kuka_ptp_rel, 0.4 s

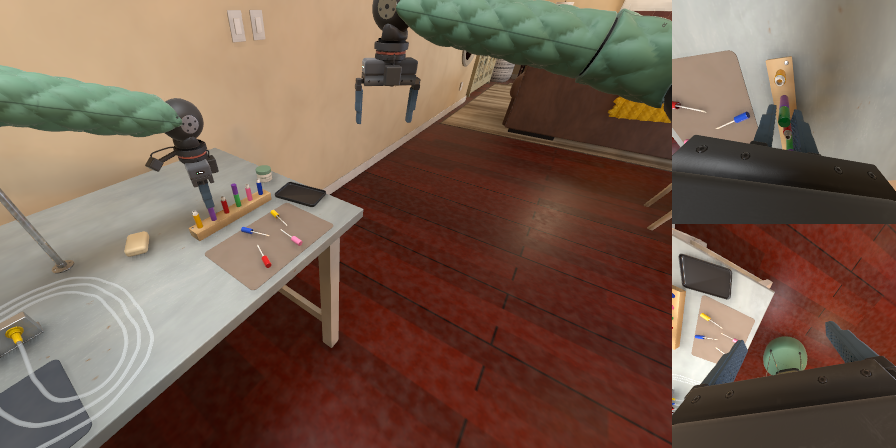R joints 109 39 -92 93 105 -99 55, 815 -172 285, 0 0 -100, 0 -100 0, 110. L joints 122 44 -131 103 109 -69 164, 787 284 88, -1 0 -100, 89 46 0, 22. Torso joints 502. Camera 149 -6 494, 78 -6 -62, -8 -100 0

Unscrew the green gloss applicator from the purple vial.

L: PTP_REL {A1 -2.55, A2 1.44, A3 3.80, A4 0.02, A5 -2.25, A6 -2.43, A7 -33.00}
